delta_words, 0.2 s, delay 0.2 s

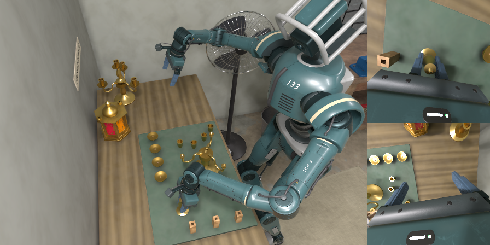R -94 798 1090, -34 94 0, -31 -11 94, 110. L -40 1029 550, -25 97 -7, -27 0 96, 27. Base. Camera 1081, -2 72 70, 100 3 0

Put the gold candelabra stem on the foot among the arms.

R right 0 tipaway 0 L right 9 up 29 away 7 cw 2 close 11
